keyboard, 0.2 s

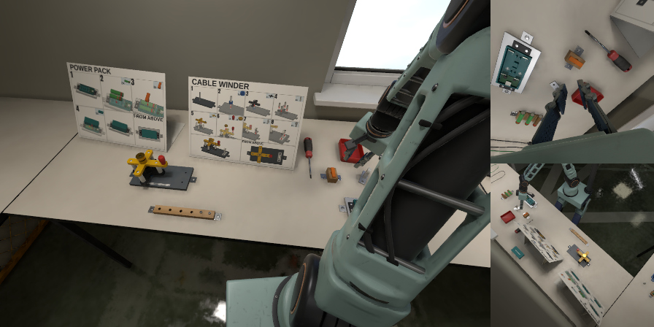R 360 512 458, 13 95 27, -68 -12 73, 28. Base. Camera 1427, 0 76 65, 100 0 0

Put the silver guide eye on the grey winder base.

> d38 f8 s6 k1 q6 l3
